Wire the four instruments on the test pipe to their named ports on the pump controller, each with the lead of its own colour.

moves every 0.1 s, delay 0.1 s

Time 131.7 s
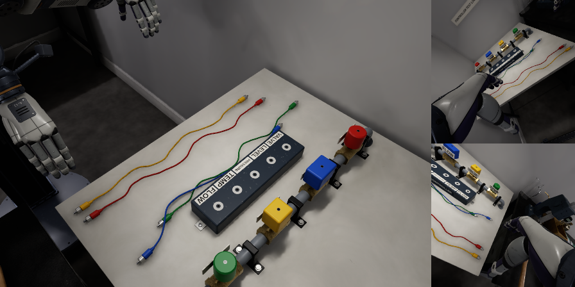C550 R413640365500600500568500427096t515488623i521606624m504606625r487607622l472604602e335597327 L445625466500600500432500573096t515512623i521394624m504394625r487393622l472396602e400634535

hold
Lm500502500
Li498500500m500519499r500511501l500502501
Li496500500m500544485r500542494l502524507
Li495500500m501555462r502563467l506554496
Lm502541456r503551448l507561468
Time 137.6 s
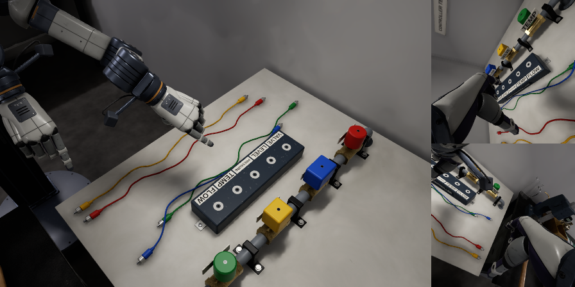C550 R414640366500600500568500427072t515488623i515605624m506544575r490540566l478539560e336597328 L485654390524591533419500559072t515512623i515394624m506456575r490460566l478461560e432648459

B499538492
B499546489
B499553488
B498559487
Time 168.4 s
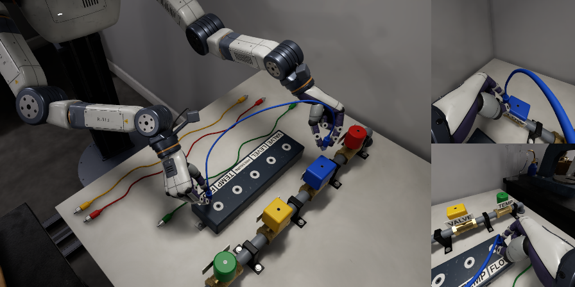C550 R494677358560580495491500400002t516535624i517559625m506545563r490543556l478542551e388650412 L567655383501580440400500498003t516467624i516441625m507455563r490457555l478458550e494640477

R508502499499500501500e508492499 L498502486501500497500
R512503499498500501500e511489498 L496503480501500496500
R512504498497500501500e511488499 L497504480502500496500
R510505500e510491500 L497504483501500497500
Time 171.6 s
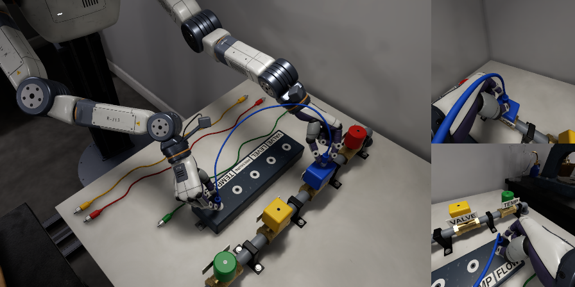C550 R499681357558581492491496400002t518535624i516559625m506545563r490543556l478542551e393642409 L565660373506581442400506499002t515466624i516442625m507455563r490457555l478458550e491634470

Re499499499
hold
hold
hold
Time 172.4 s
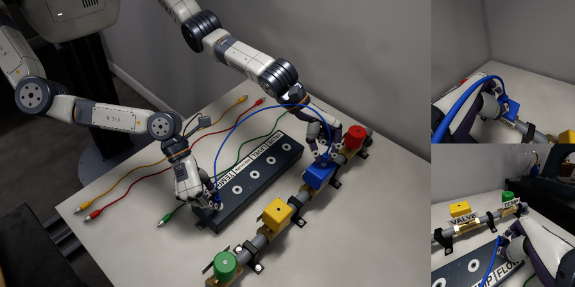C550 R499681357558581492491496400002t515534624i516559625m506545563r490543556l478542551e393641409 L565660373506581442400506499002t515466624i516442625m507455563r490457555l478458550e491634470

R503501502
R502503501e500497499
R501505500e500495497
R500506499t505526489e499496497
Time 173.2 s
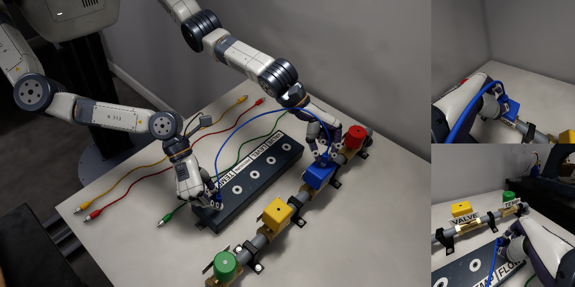C550 R500681358559580492492496400002t513534624i516558625m506545563r490543556l478542551e393639408 L565660374506581442400506499002t515466624i516442625m507455563r490457555l478458550e491634470

R500505499
R500504500
R500503502
R500504504t506526490
hold
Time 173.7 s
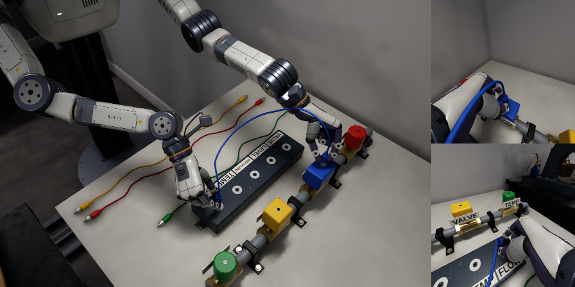C550 R500681358559581492491496400002t513535624i516559625m506545563r490543556l478542551e393639408 L565660373506581442400506499002t515466624i516442625m507455563r490457555l478458550e491634470

hold
hold
hold
R500504499501500499500 L501504500
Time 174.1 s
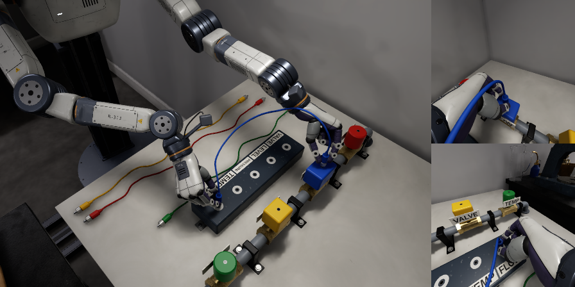C550 R500681359559581492491496400002t514534624i516558625m506545563r490543556l478542551e393640408 L565660373506581442400506499002t515466624i516442625m507455563r490457555l478458550e491634470

R500505498503500498500 L501505500
R500507498503500497500 L501507499
R500508498503500498500t504527488i505475488 L501508499
R500509499 L501509499
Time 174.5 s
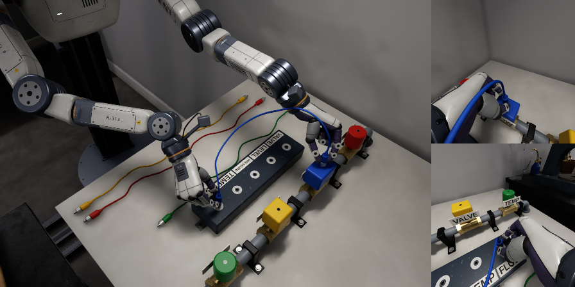C550 R500682358561579494491498400002t515534624i516558625m506545563r490543556l478542551e392640408 L565660373506581441400507499002t515466624i516442625m507455563r490457555l478458550e491634470

R501510499 L502510499
L502510499
hold
hold
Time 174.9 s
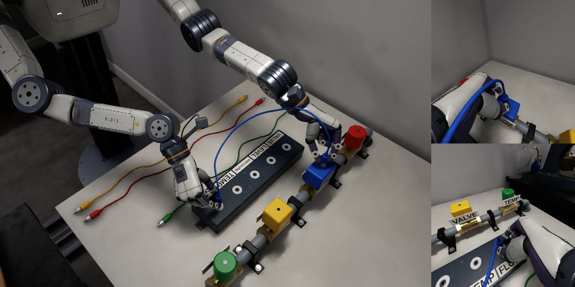C550 R499682358562578494492499400002t516534624i516558624m506545563r490543556l478542551e392641408 L565661373506581441400507499002t516466624i516441625m507455563r490457555l478458550e491634470

R501510499503500501500t504531486i506471485 L502511498503500501500t503470486i506530485
R501512498505500501500t505535483i507467482 L502513497504500502500t503466483i507534481
R502514497506500501500t505536482i507467481 L502514497506500502500t503465482i507535480
R502515498505500502500 L502516497506499502500
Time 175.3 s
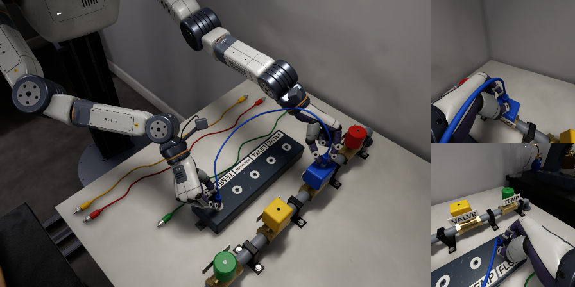C550 R499682358562578496492501400002t516534624i516558624m506545563r490543556l478542551e392641408 L565661373506581442400507499002t516465624i516441625m507455563r490457555l478458550e491632469

R502517498504501502500i507467481 L502518498
R502519499 L502520499503500502500
R502520499 L503522499
R502521500e502500501 L503522499
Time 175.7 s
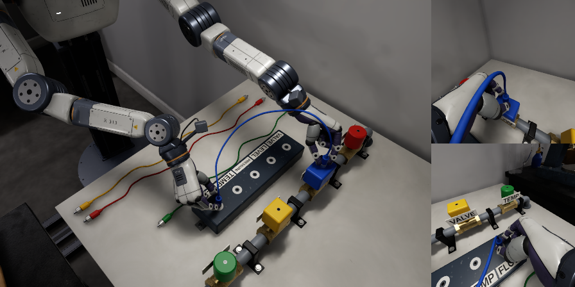C550 R499683358562578499491506401002t518534624i516558624m506545563r490543556l478542551e393640408 L565661373506584445400506499001t516465623i517441625m507455563r490457555l478458550e491628467

L502520498
R503517499
hold
hold
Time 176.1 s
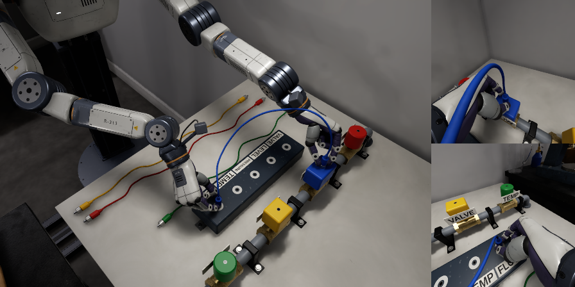C550 R499684358562578499491505401002t519534624i516557624m506545563r490543556l478542551e393639408 L565662373506584445400506499001t516465623i517441625m507455563r490457555l478458550e491627467

hold
hold
R502510499t501534483i506470484 L501512499t503468485i506534482
R501503499t501532485i506472486 L501505499t503470486i506532484
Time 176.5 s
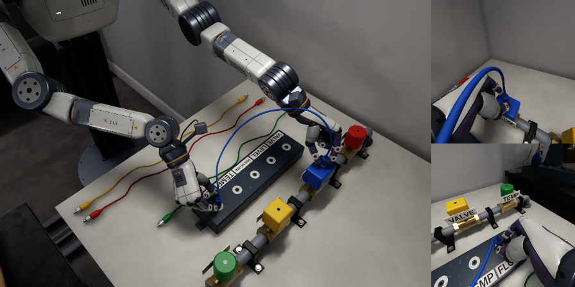C550 R499684358562578499491505401002t519534624i516557624m506545563r490543556l478542551e393639408 L565662373506584445400506499001t516465623i517441625m507455563r490457555l478458550e491627467

R500500499t500531486i505473487 L501501499t502471487i505531484
R500498499t501530486i505474487 L500498500t503472487i506530485
R500498500t501529487i505474488 L500498501t503473488i506529486
Ri505475488 Li505528486
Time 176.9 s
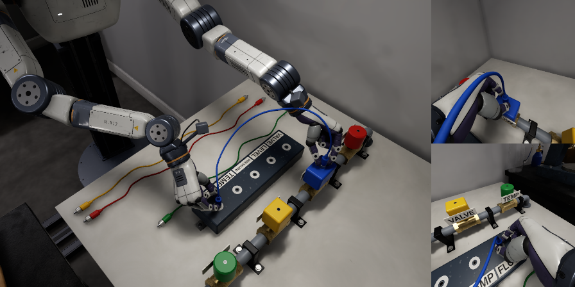C550 R499684358561579500491507401002t518534624i516558624m506545563r490543556l478542551e392639407 L565662373504585447400504499002t516465624i516441625m507455563r490457555l478458550e491629468

hold
Rt502528488 Lt503474489i505528487
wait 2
R499501500i505476489 L499501500t502481493i503521492
R499503500t502521492i504481492 L499503500t502485495i502516494
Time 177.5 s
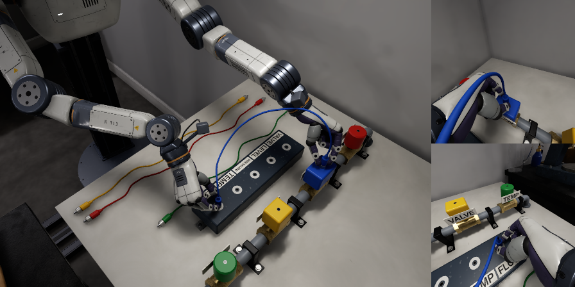C550 R499684358561579500491507401002t517534624i516558624m506545563r490543556l478542551e392639407 L565662373504585447400504499002t516466624i517441625m507455563r490457555l478458550e491629468

R499504500t500507498i501493498 L499503500t500495498i500505498
Rt500499500i499501500 Lt499501500i498499500
Rt499497500i497503500 Lt500503500i499497500
Rt500495500i499505500 Lt500505500i499496499
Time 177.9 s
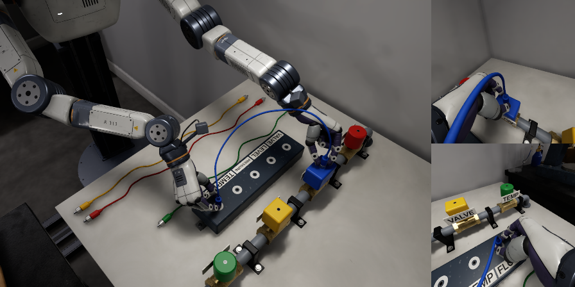C550 R499684358561579500491507401004t518533624i518559625m506545563r490543556l478542551e392639407 L565662373504585447400505499003t516466624i518440626m507455563r490457555l478458550e491629468

Rt499491500i499509500m500499505r500500503l501498503 Lt500509500i498492499m500501505r500502504l501502504
Rt498494500i499506500m500499504r500499504l500499503 Lt499507500m500502507l500501503
Rt498497500i499504500m500499507r500498507l500499504 L500500500t500504500i499496500m500502507r500502507l501502506
R499498500500499500500m500500504r500499504 L500498501m499500506l500501503
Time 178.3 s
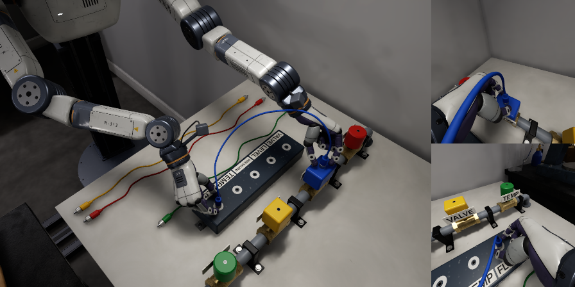C550 R499685358561579500491507401016t517525624i515567625m506544566r490542558l478541553e392640407 L565663373504585447400504499015t515474624i516432625m507457567r490459559l478460553e491629468

R495490500497498502500m500501504r500501503l501498504 L500488506501500499500m499499505r500500504
R489481500494496504500t500501500m500500502r500500502 L499477514502501498500m500500502r500500502l500500502
R485473501491494507500m500500502l501499503 L495473525504502495500t499500501m500499502r500500502e507527521
R484470501490493510500m500500502r500500502 L492476534507504492500r500500502
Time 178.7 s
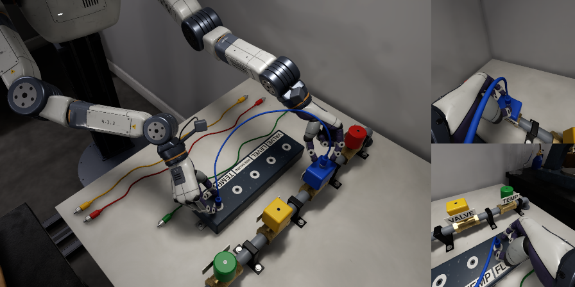C550 R497681358559581498493503400016t515525624i515568625m507544571r490542563l479539558e389639405 L565658375505585448400506499016t516475624i516431625m506457573r490459564l478461557e492632470

R488471502489492513500m500500502r500500502 L489485540511505489500l501500502
R491474502489492514500r500499501l500500501e498481488 L489492543513506487500t500499500
R494476502490493514500m500500502r500499501e501479490 L489498542515507487500
R494477501490493515500 L491499542516507488500
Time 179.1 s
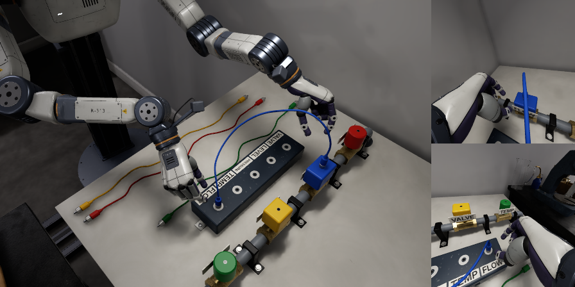C550 R491670358546588492504488401015t515525624i515568625m507544573r490541566l479539559e385634399 L562651391515590458402519507017t515475625i516431625m506456574r490459566l479461559e494645481

R495478503490493515500 L494501542517506489500
R494479503490492515500 L497503542518505491500
R494483502491492515500 L500505540519505492500
R493488500491492516500 L501506539520505493500
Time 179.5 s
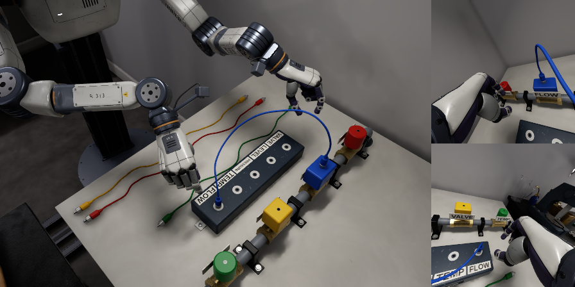C550 R488662359529594483517477404015t515525624i515568625m507544574r490540566l479539560e386627397 L560652408527594477407531520016t515475624i516431625m506456574r490459566l479461559e498653494

R492496500492493517500 L502507538520505493500
R491501500493493517500 L502507538519504494500e512500530
R490508499495493517500 L502507539519504494500
R489513498496493517500 L502508539519504494500
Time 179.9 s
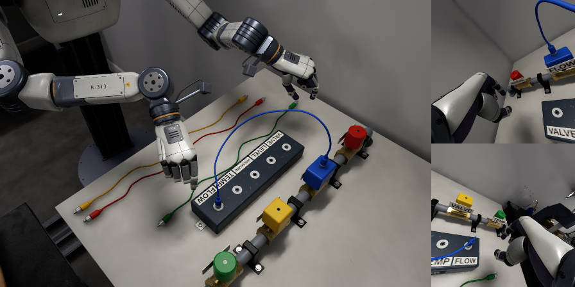C550 R485659358512596475531473409015t515525624i515568625m507544574r490540566l479539560e388622396 L560654422535594497412533533016t515475624i516431625m506456574r490459566l479461559e502654505

R488517497496493518500 L502510537520505494500
R488518497496493518500 L503511535520505494500
R488518497496493518500e504496501 L503514533520505495500
R488518498497493518500 L504518531520505496500
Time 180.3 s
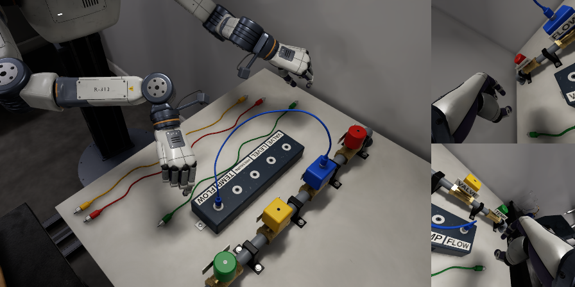C550 R479665357489594469548478415015t515525624i515568625m507544574r490540566l479539560e389622396 L562657440544587521418530549016t515475624i516431625m506456574r490459566l479461559e506654517

R488518498496493518500 L505523528520505497500
R489518498496493517500 L505527525520505498500
R489519498496493517500 L506530521520504499500
R489518498497493517500 L506532518520504499500
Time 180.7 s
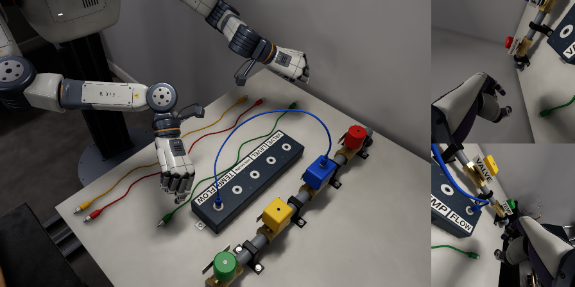C550 R474671356472589463559486420015t515525624i515568625m507544574r490540566l479539560e390621397 L564664451550578538423521560016t515475624i516431625m506456574r490459566l479461559e508653527

R489517498497494515500 L506530516518504499500
R491513498497495512500 L505525513514504500500
R494509499498497509500 L503517509510503500500
R497506500499498506500 L502511505506502500500
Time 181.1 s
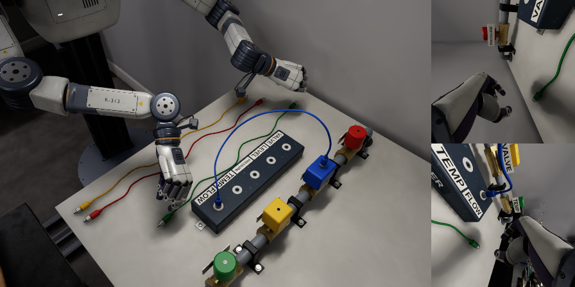C550 R469678355456578456568497427015t515525624i515568625m507544574r490540566l479539560e392623399 L567676459554564555427504568016t515475624i516431625m506456574r490459566l479461559e508653530

L501505502503501500500
R499501500
hold
hold
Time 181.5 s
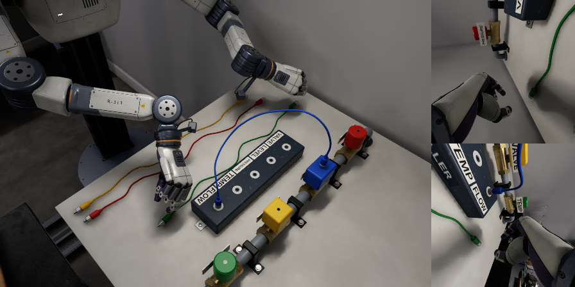C550 R468679355453575454570500428015t515525624i515568625m507544574r490540566l479539560e393623399 L567679461555560558428500569016t515475624i516431625m506456574r490459566l479461559e507653531

hold
L500500500
hold
R499500499 L500500498 B500499501
R497500498500501500500 L500500496 B500498503
R495500498 L500500493500501500500 B500496506
